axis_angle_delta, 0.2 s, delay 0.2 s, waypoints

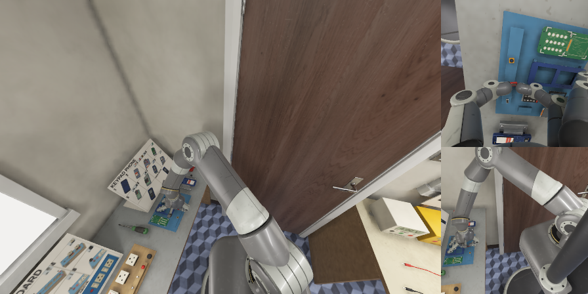R 421 408 33, 1 5 -100, 20 98 5, 7, tips 0 -17 158, 30 121 160, 0 13 160, -30 118 163. Base. Camera 21 153 1000, 70 -3 -71, -5 -100 0

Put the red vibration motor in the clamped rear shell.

position: 0.0 0.0 0.0; rotation: 0.43 0.40 0.81 0.3; gripper: 0.3; thumb: 0.0 0.2 -0.1; index: 0.0 0.1 -0.1; middle: 0.0 -0.2 -0.1; ring: 0.0 0.3 -0.3
base: 0.0 0.0 0.0
